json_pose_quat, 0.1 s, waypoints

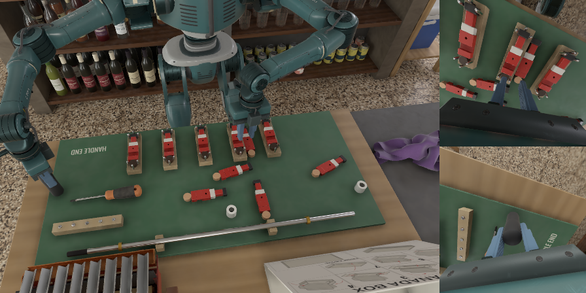R 475 -539 911, -1 0 -100, -91 -41 1, 33. L 460 33 914, 6 -6 -100, -8 99 -6, 26. Base. Camera 1049 -197 1655, -60 15 -79, 24 97 0
{"right": {"position": [0.475, -0.539, 0.911], "rotation": [0.002, 0.841, -0.541, -0.002], "gripper": 0.033}, "left": {"position": [0.460, 0.033, 0.914], "rotation": [0.028, -0.042, 0.998, -0.031], "gripper": 0.026}, "base": [0.000, 0.000, 0.000]}

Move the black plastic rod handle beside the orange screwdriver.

{"right": {"position": [0.475, -0.538, 0.907], "rotation": [0.003, 0.844, -0.537, -0.002], "gripper": 0.047}, "left": {"position": [0.542, 0.074, 0.904], "rotation": [0.090, -0.254, 0.958, -0.097]}, "base": [0.000, -0.001, 0.000]}
